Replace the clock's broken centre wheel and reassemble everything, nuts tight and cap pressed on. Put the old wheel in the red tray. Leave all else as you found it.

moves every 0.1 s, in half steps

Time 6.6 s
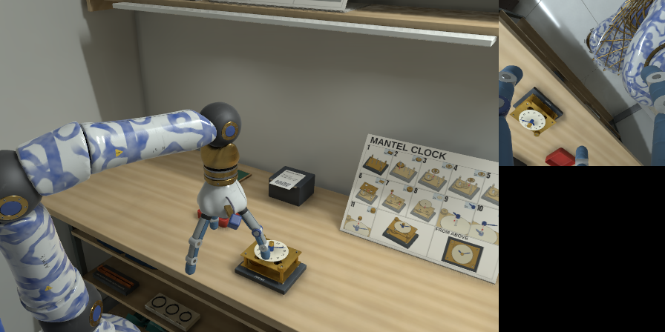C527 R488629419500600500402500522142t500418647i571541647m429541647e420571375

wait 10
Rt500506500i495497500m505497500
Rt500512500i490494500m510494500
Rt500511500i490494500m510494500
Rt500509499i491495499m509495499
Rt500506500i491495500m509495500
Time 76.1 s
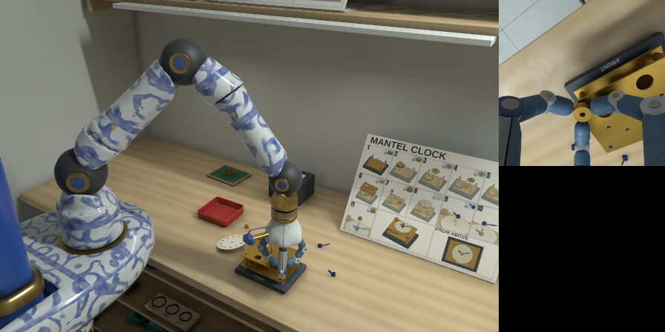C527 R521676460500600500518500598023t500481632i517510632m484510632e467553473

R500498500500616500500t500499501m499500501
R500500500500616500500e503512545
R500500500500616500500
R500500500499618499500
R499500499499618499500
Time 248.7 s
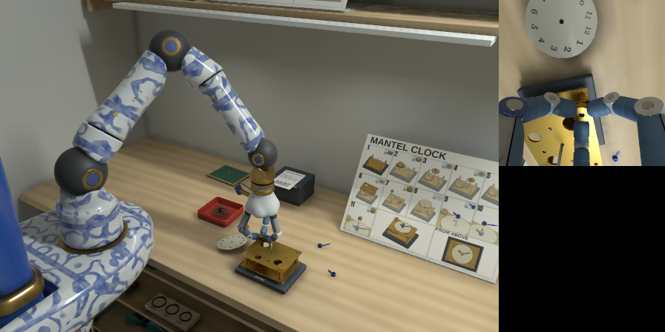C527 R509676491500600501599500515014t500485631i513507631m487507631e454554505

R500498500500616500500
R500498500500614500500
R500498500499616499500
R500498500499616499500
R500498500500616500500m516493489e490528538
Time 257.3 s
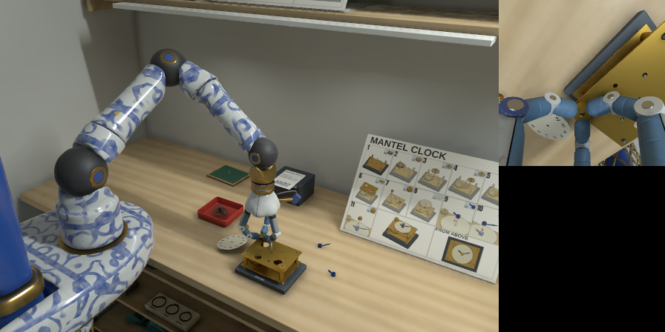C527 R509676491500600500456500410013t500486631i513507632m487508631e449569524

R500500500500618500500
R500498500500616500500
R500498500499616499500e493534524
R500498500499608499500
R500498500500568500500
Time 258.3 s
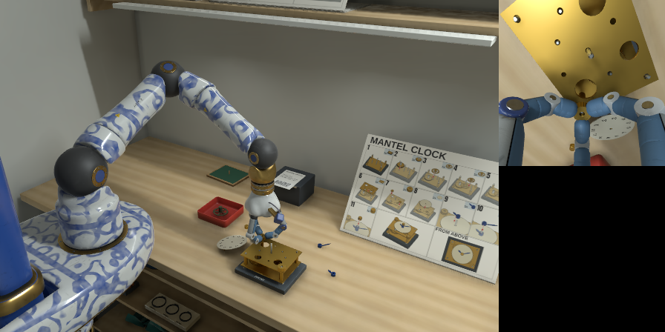C527 R509676491500600500400500508014t500485631i513507632m487508632e447578530

R500500500500494500500t500499500i501499500m500501500
R500500500500490500500t500499500i501500500m499501500
R500500500500482500500t500498500i501501499m499501499
R500500500501444501500t500498500i502501499m498501499
R500498500500404503500t500497500e504480487
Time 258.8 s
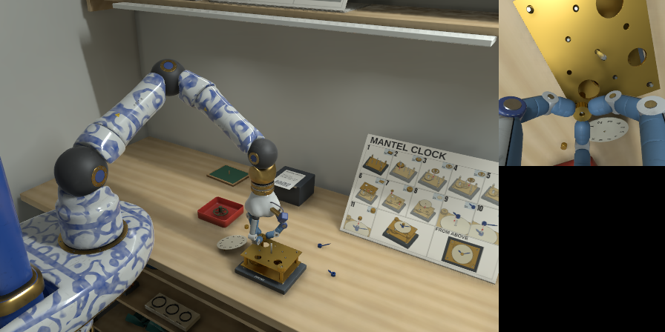C527 R509676491500600500401500486019t500483631i516508632m485509631e448576529

R500498500499386501500t500498500i502501500
R500500500500384500500m499501501
R499500499500382500500t500499501i501502501m498501501e505472477
R499498499500382500500t500499501
R500498500500382500500t500499501
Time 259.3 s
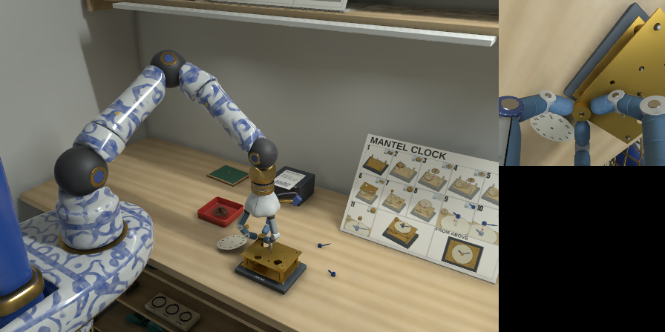C527 R509676491500600500456500410023t500481632i517509632m483510632e449568523

R500500500500384500500e508472472
R500500500500386500500
R500500500499384501500
R500498500499384501500
R500498500501382501500e508476466
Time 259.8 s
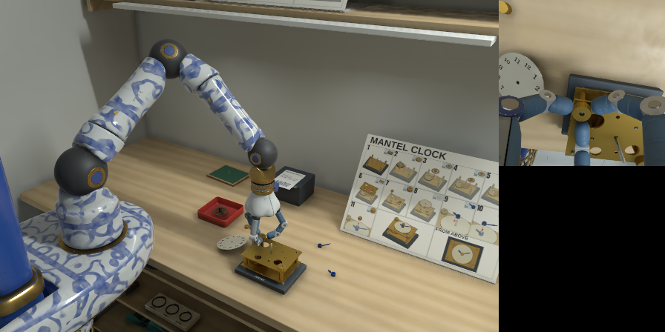C527 R509676491500600500568500427024t500480632i517510633m483511632e452560515

R500498500501384501500
R500500500500384500500
R501500499500382500500
R500500500499386501500
R501498501499384501500e510484467
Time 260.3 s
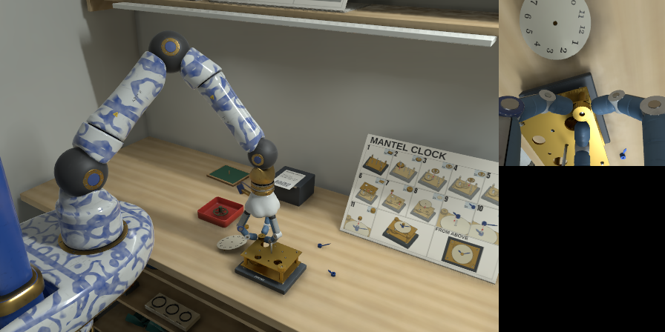C527 R509676491500600500599500517024t500480632i517510633m483511632e454554504

R500498500500384500500
R500500500500384500500
R501500499500386500500
R500498500499384501500
R500500500499386501500e508492469
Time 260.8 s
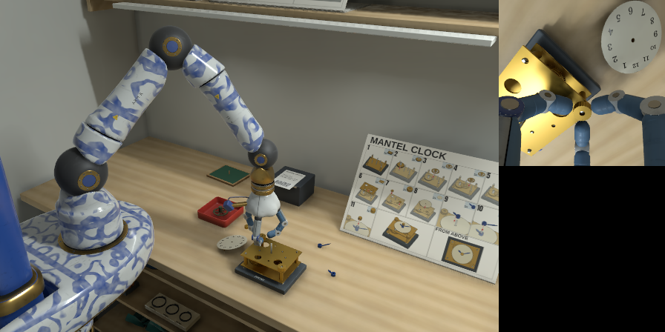C527 R509676491500600500520500598024t500480632i517510633m483511632e457550494

R500500500500384500500
R500500500500384500500
R500498500499384501500
R500498500499394501500
R500500500500434500500e504498484
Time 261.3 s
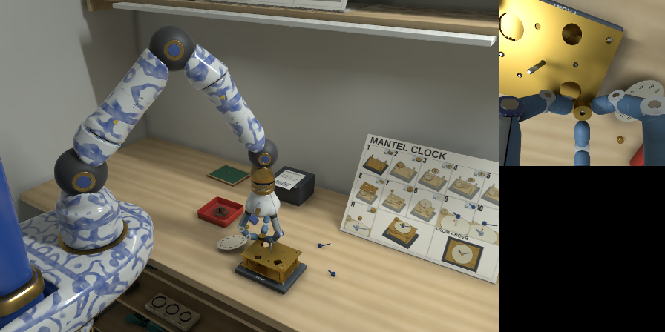C527 R509676491500600499424500565024t500480632i517510633m483511632e460548484

R500500500500476500500
R499500501500496500500
hold
hold
R500500500500504500500t500503500i498499500m502499500
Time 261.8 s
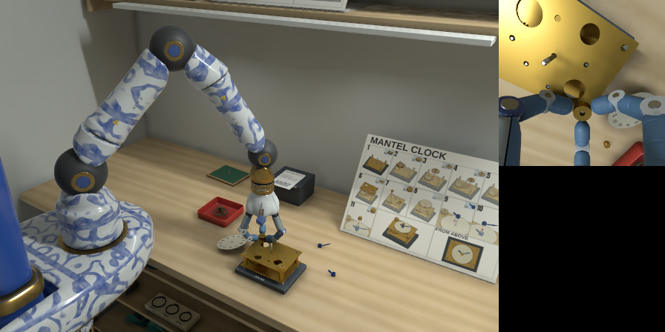C527 R509676491500600500417500556024t500480632i517510633m483511632e460548484

R500500500500506500500t500505500i496497500m504497500
R500500500500508500500i496497500
R500500500500518500500t500503500i496498500m504497500
R500500500500556500500t500503498i494497496m504497497
R500500500501596499500t500506495i490495492m508495493
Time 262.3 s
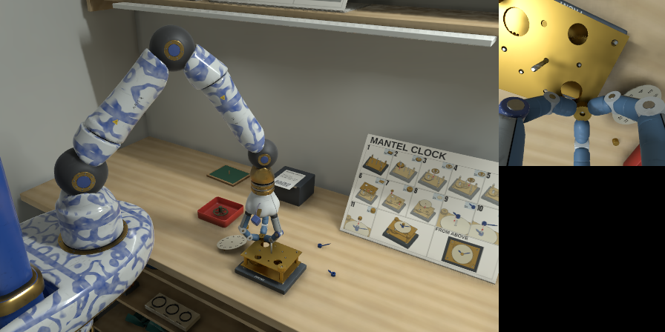C527 R509676491500600500431500572015t500485632i514508633m487508632e459549486

R500500500501614499500t500508494i488493490m511494491
R500498500500616500500t500508494i487493490m511494491
R500498500500616500500t500509494i486492489m513493491e489510543
R500498500500614500500t500510493i485492488m513492490
R500498500501614499500
